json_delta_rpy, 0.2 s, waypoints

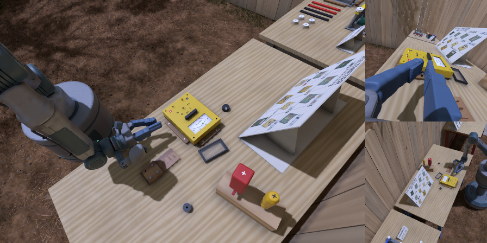R 421 293 82, 13 99 -11, 99 -13 1, 8. Base. Camera 837 185 697, -49 25 -84, 62 78 -13

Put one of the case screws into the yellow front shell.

{"arm": {"position": {"x": -51.5, "y": 72.5, "z": -3.0}, "rotation": {"roll": 0.1, "pitch": -0.2, "yaw": -0.1}, "grip": 0.06}, "base": {"forward": -0.1, "left": -0.5, "turn_left": 0.0}}
